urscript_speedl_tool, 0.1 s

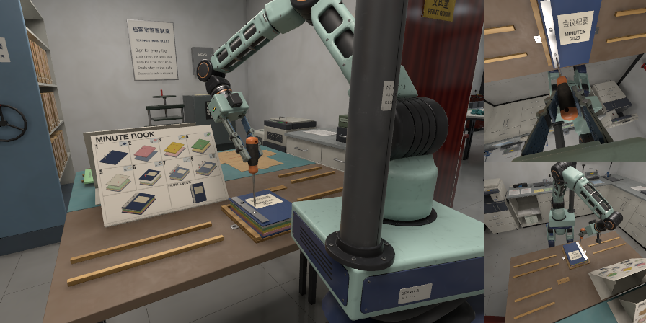R 18 179 746, 40 78 -48, 80 -5 59, 32. Base. Camera 411, -1 27 96, 100 3 0

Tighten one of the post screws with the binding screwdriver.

speedl(in_tool([0.013, -0.007, 0.023, 0.00, 0.00, 0.00]), a=5)
rq_move(254)
set_base([0.000, 0.000, 0.00])
